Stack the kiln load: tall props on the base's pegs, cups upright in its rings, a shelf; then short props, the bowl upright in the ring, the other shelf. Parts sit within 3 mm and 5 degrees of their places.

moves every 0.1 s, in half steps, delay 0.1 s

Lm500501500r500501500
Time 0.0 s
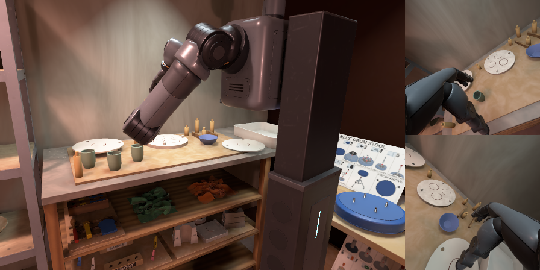C515 R536545594501600500438500578096t517487622i529606624m506607625r482607621e611546530 L459534516499600500562501422096t517513622i529394623m506393625r482393621e455543429

L483506494500494500500t500495502i499506501m500506500r501506500
L458518484500486500500t500489502i499511501m500512500r501511500
L436530474500478500500i499512501m500512500r501512500
L420536469500472500500t500489500i499512500m500512500r501512500
L414538468500468500500t500490500i499512500m500512500r501512500
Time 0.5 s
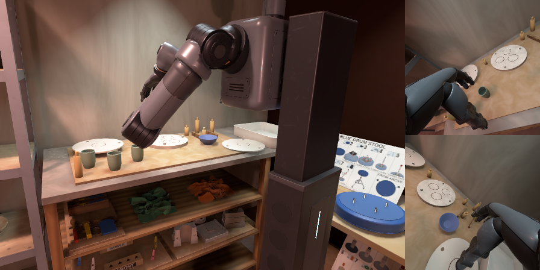C515 R536545594501600500438500578096t517487622i529606624m506607625r482607621e611546530 L449538512500600500572500430079t517502624i528406625m506406625r483406621e456544423

L412540467500468500500t500490500i499510500m500511500r501510500
L412540467500468500500t500496500i500504500m500505500r500505500
L414540468499468502500t500497500i500502500m500503500r500503500
L415540466501468503500t500497500
L413540465501470503500e500496477
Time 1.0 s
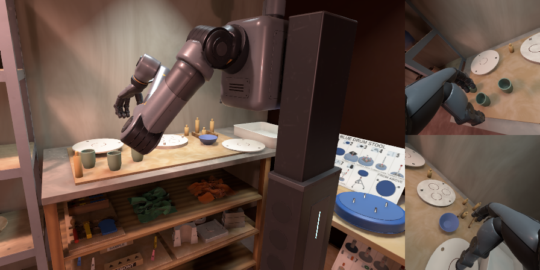C515 R536545594501600500438500578096t517487622i529606624m506607625r482607621e611546530 L424549503500600500589500455058t517492624i527417625m506417625r484417621e458545413

L412540467499470502500i500502500m500501500e498494485
L412538467500468500500t500492500i500506500m500503500e497496493
L414540468502468501500t500499500i500501500m500501500
L414540468501468503500i500498500m500499500
L414538468499468502500
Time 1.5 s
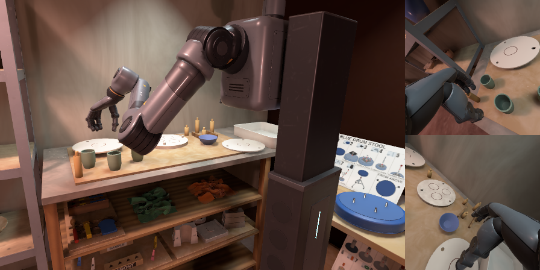C515 R536545594501600500438500578096t517487622i529606624m506607625r482607621e611546530 L400560493500600501599500483050t517487624i526421625m506419625r484418621e458544410

L414538468500468500500
L417538470502470501500
L423538473501474503500
L444540480499480502500e487492513
L471542489499488502500
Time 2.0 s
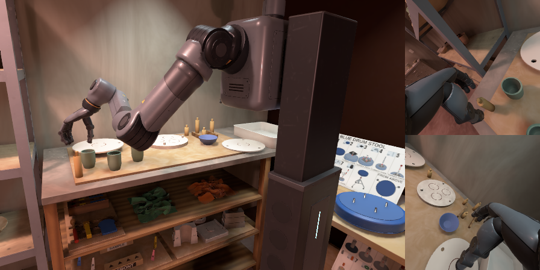C515 R536545594501600500438500578096t517487622i529606624m506607625r482607621e611546530 L377572485500600501599500513054t517489624i527418625m506418625r484418621e455543415

L489532495
L497514501
hold
hold
hold
hold
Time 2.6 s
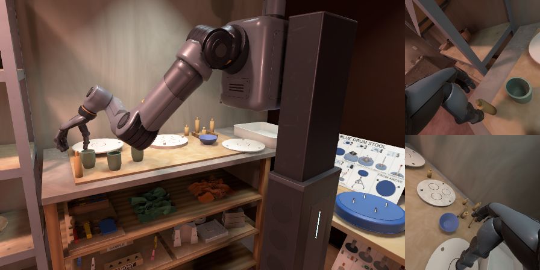C515 R536545594501600500438500578096t517487622i529606624m506607625r482607621e611546531 L375576484499600500599501514054t517489624i527418625m506418625r484418621e455543415

L503526499t500497500i500503500m500503500r500503500
L506552499501498498500t500491500i499509500m500509500r501509500
L504558498t500488500i499512500m500512500r501512500
L501546498t500489500i499512500m500512500r501512500
L500526500t500489500i499512500m500512500r501512500
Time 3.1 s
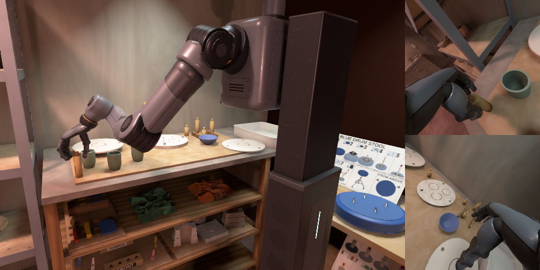C515 R536545594501600500438500578096t517487622i529606624m506607625r482607621e611546531 L376586484500600501599500515035t517479624i526428625m506428625r485428621e457545416

Lt500491500i499506500m500505500r500505500
Lt500499500i500505500m500505500r500505500
Lt501488496i499508497m500503498r500505500
L500500500t502475491i499515495m500507497
Lt503472489i499515494
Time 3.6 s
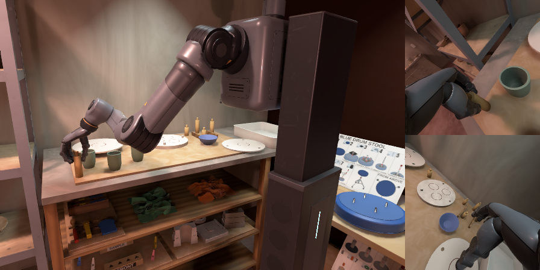C515 R536545594501600500438500578096t517487622i529606624m506607625r482607621e611546531 L376588484500600501599500515020t517473624i525436625m506436625r486439621e458545416

Lt503474491i499517495m500509497
Lt504475491i499517494r500503500
Lm500511496
Lt504477492m500510496
Lt504479493i499515495m500509497
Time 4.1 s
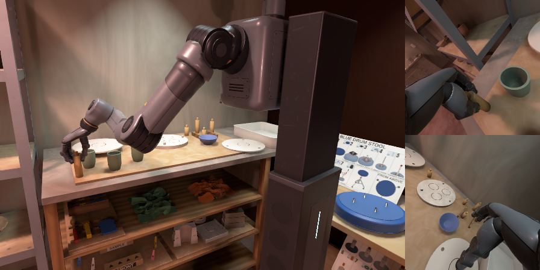C515 R536545594501600500438500578096t517487622i529606624m506607625r482607621e611546531 L376588484500600501599500515019t516471623i525436625m506435625r487443621e458545416

Lt504480494i499514495m500508497
Lt504481494
Lt503482495i499513496
hold
Lt503482495
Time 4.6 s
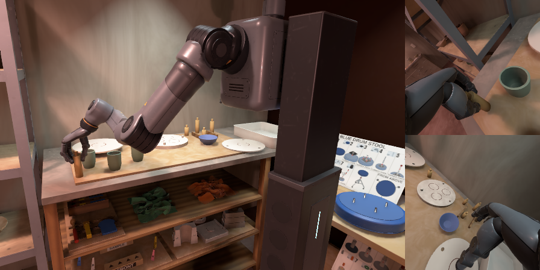C515 R536545594501600500438500578096t517487622i529606624m506607625r482607621e611546531 L376588484500600501599500515019t517472623i525436625m506436625r487443621e458545416

hold
Lt503482495m500506498
L500494500t503483495i499512496
L502466501
L504434505500502500500
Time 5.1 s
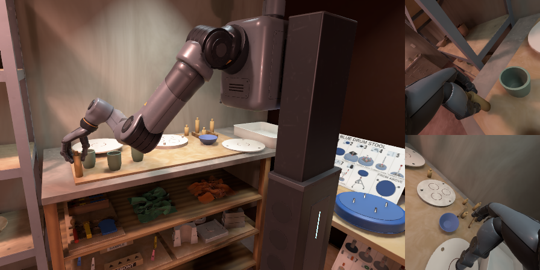C515 R536545594501600500438500578096t517487622i529606624m506607625r482607621e611546531 L376587484500600501599500515020t517472623i525436625m506436625r487443621e458545416

L515416521500504500500
L528414541500508500500t502481494m500507497e483486516
L545436564500512500500e487490525
L557464578497516501500
L562486586498518499500t503480494i499513496
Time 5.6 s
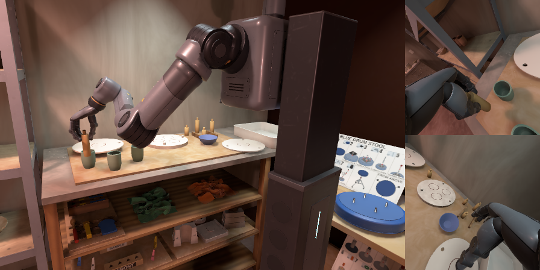C515 R536545594501600500438500578096t517487622i529606624m506607625r482607621e611546530 L385568497499600500600501506019t517472623i525437625m506436625r487443621e454543421

L564496590500518500500m500508497
L564500590500518500500
L564498590500518500500t502480494
L563498589502518501500e505498548
L564500587502518501500e505496548
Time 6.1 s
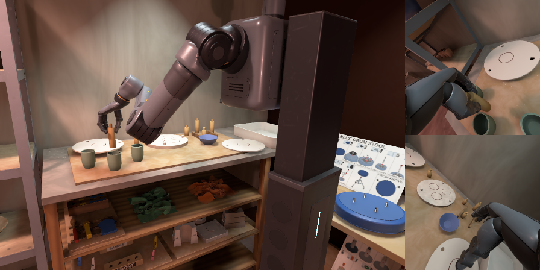C515 R536545594501600500438500578096t517487622i529606624m506607625r482607621e611546530 L401567519499600500600501491019t517472623i525437625m506436625r487443621e456544433

L564500587500518500500e509494553
L564500587500518500500e512492557
L564498590500518500500
L563498589502518501500t502481494i499512496
L563498589503518499500
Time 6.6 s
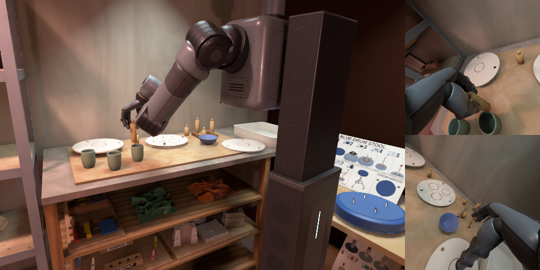C515 R536545594501600500438500578096t517487622i529606624m506607625r482607621e611546530 L418567544498600500596502474019t517472623i525437625m506436625r487443621e459542448

L564498587500518500500
L565498588500520500500
L564498587502518501500e519472561
L564500587502518501500e505458557
L562502586502518501500e501446559
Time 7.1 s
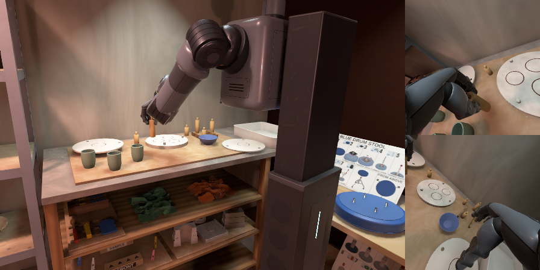C515 R536545594501600500438500578096t517487622i529606624m506607625r482607621e611546530 L436567568498600500590502457019t517472623i525437625m506436625r487443621e465536465

L552518572503514499500e515458552
L541534556503512499500e528476541
L525542532
L510542511
L500528500501500498500
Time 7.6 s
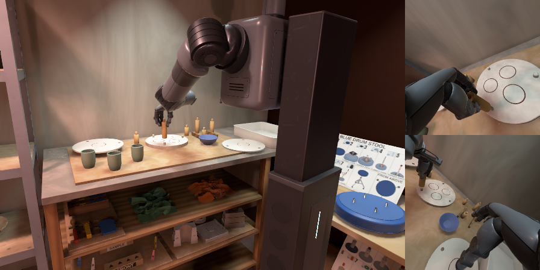C515 R537545594501600500438500578096t517487622i529606624m506607625r482607621e611546530 L447575584497600501585503448019t517472623i525437625m506436625r487443621e470526478

hold
hold
hold
hold
L500502500
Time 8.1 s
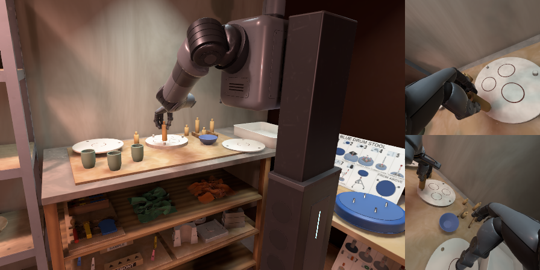C515 R536545594501600500438500578096t517487622i529606624m506607625r482607621e611546530 L447577584498600501585502448019t517472623i525437625m506436625r487443621e471527478

L499504502
L501504503
L502504501
L500508500
L500510500
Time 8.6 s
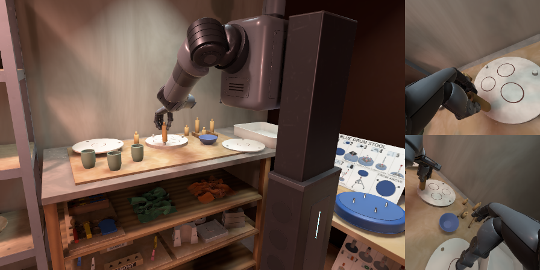C515 R536545594501600500438500578096t517487622i529606624m506607625r482607621e611546530 L447578584498600501585502448019t517472623i525437625m506436625r487443621e472527479

L500510500
L500508500
L501510498
L501510498
L500508500
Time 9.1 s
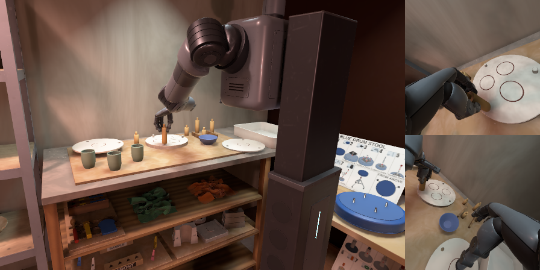C515 R536545594501600500438500578096t517487622i529606624m506607625r482607621e611546530 L447582584498600501585502448019t517472623i525437625m506436625r487443621e473527479

L500508500
L500508500
L501510498
L501510498
L500498500
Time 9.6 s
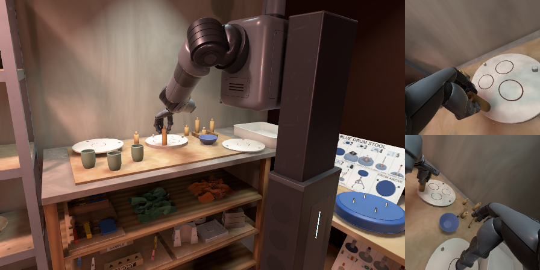C515 R537545594501600500438500578096t517487622i529606624m506607625r482607621e611546530 L447584584498600502585503448019t517472623i525437625m506436625r487443621e473527479

L500498500
hold
hold
hold
hold
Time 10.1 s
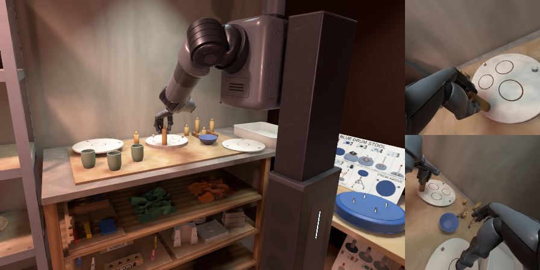C515 R536545594501600500438500578096t517487622i529606624m506607625r482607621e611546530 L447583584498600501585503448019t517472623i525437625m506436625r487443621e473527480

R498500499500510500500 Lt501485496i499510497m500506498
R497500498500520500500 L501498498t500495499i500503499m500502499
R497498498500528500500 Lt500501500i500499500m500499500r500499500
R494498499500532500500 Lt500501500i500499500m500499500r500498500
R494500499500534500500 Lt500501500i500498500m500498500r500497500
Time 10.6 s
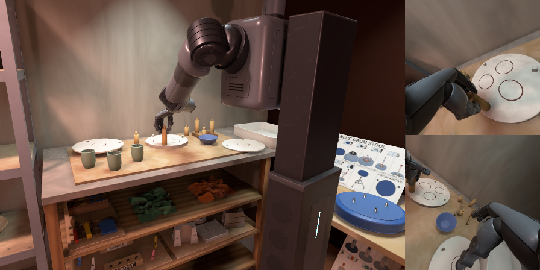C515 R536545594501600500452500588096t517487622i529606624m506607625r482607621e609547530 L447583584498600501585503448022t517474624i525435625m506434625r486443621e473528479

R494500499500534500500 L500494500t500502500i500498500m500498500r500497500
R495500497500534500500 L499468497t500505500i501493500m500495500r499493500
R497500498500534500500 L497442489499502502500t500510500i501489500m500490500r499485500
R495500497500534500500 L494430468500504500500t500510500i501488500m500489500
R493498496500534500500 L492432445498506499500r499489500
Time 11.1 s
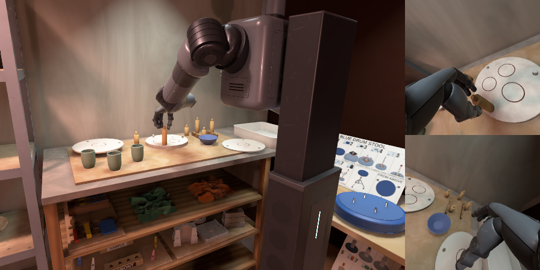C515 R534546594500600500486500599096t517487622i529606623m506607625r482607621e601548531 L447573581498600502585503447042t517483624i526424625m506424625r485428621e468529475

R492498497500534500500 L488450424498508499500r499492500
R494500499500532500500 L486470413498508499500i500499500
R496500500500532500500 L485480406499508497500t500501500e459530415
R494498499500532500500e461502499 L486482404498510496500
R496498500500532500500e421522465 L486484404497510498500
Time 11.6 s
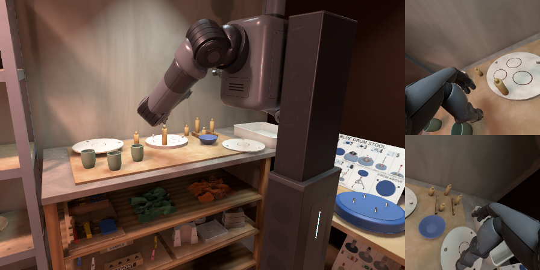C515 R533545593500600500518500598096t517487622i529606623m506607625r482607621e592549532 L443563558499600502580502440049t517486624i527420625m506421625r484420621e457537453

R497500498500530500500e400528445 L487486407497508498500
R496504495499524497500e423516454 L486486413497508498500
R497502498499516497500e448504470 L488486422498508499500
R500500500500508500500 L492490436498506499500
L496492453498504499500
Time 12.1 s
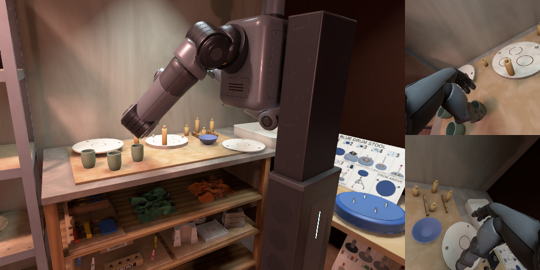C515 R532545593500600500537500593096t517487622i529606623m506607625r482607621e574553522 L440559535499600501576501434049t517486624i527420625m506420625r484420621e452540432

L499496476498502499500
L500500493
hold
hold
B500500501
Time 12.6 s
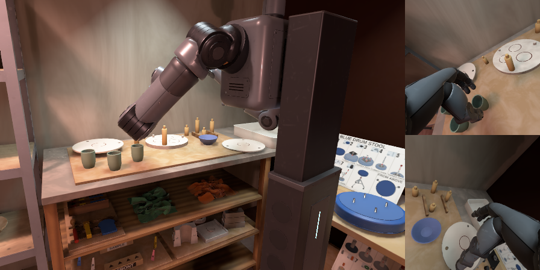C515 R532545593500600500537500593096t517487622i529606623m506607625r482607621e574553522 L439559532500600500575500434049t517486624i527420625m506420625r484420621e452540429

B500500510
B500500527
R498500499 L497500498 B500500547
R495500497 B500500559
R493500496 B500500563
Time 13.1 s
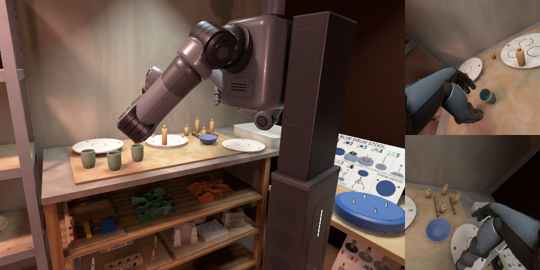C515 R518545590499600500527500596096t517487622i529606623m506607625r482607621e569553523 L432559521500600500581500441049t517486624i527420625m506420625r484420621e453540422

L499500497 B500500559
B500500548
B500500531
R503500502 B501500513
R503500502 L502500504 B507500511
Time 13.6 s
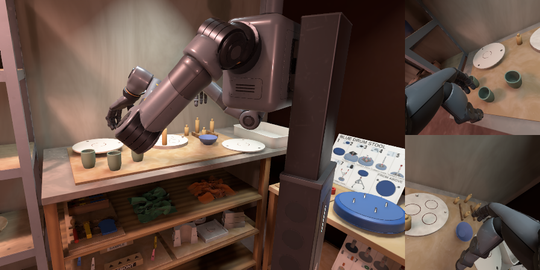C515 R492545580500600500510500600096t517487622i529606623m506607625r482607621e553553524 L420559497500600500590500456049t517486624i527420625m506420625r484420621e460540402

R502500504 B517500525
B528501545
R488504500 B534502557
L489506495 B535502558
B532502549
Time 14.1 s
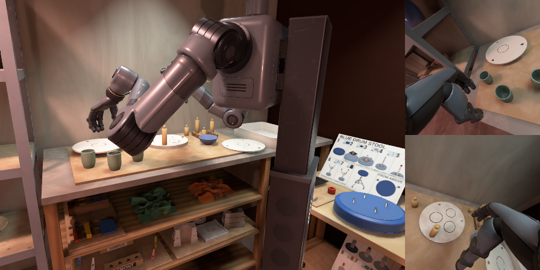C515 R458546576500600500494500600096t517487622i529606623m506607625r482607621e527553530 L400559482500600500596500472049t517486624i527420625m506420625r484420621e455540394

R506496499 L506496499 B523501534
B511500515
R512496503 L510494506
L510494504
hold
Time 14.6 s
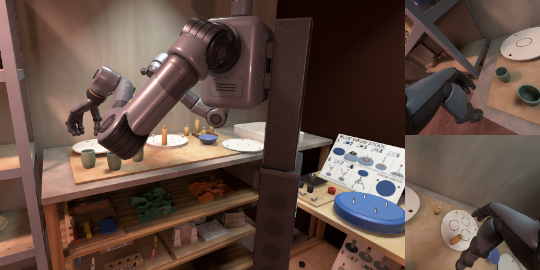C515 R445545573500600500487500599096t517487622i529606623m506607625r482607621e516552531 L393559476500600500597500478049t517486624i527420625m506420625r484420621e453540391

hold
hold
hold
hold
hold
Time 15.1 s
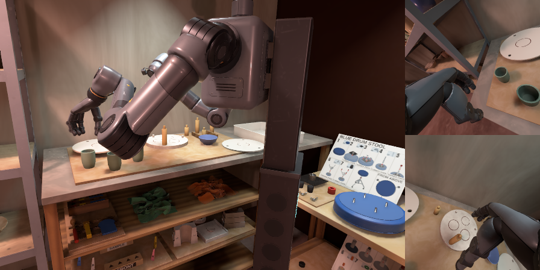C515 R445545573500600500488500599096t517487622i529606623m506607625r482607621e517553531 L393559476500600500597500478049t517486624i527420625m506420625r484420621e453540391

hold
R511508528500504500500t500501501i500499501m500498500r500498500
R524516560500508500500t500507502i499493501m500493500r501493500
R535522581500512500500t500511502i499489501m500488500r501488500
R540524591500514500500t500514501i499486500m500488500r501488500
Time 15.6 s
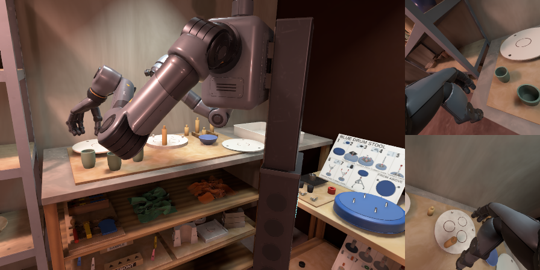C515 R449547581500600500492500600094t517491623i529601625m506602625r482602621e518553533 L393559475500600500597500478049t517486624i527420625m506420625r484420621e453540391

R542526595500514500500t500512500i499488500m500488500r501488500
R541526594502514501500t500510499i499488500m500488500r501488500e525496532
R541526594503514499500t500504500i499494500m500494500r500495500
R542524595502514501500t500506500i500496500m500495500r500495500
R541524596502514501500t500505500m500499500
